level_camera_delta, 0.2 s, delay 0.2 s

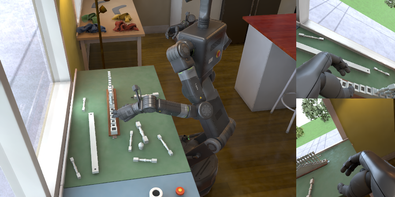R 169 815 1890, -32 50 -81, -93 0 37, 24, tips 15 27 124, 24 66 125, 6 66 125, -10 40 66, -22 39 59. L -156 904 1123, -37 53 76, 81 -23 55, 32, tips 15 -23 124, 24 -70 126, 7 -71 125, -10 -40 66, -21 -39 59. Base. Camera 1893, 0 59 80, 100 0 0

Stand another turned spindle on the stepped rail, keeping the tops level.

R500500500500500500501t501499500i500500500m500500500r500500500l500500499 L527520439478479476500t500500500i500500500m500500500r500500500l500500500
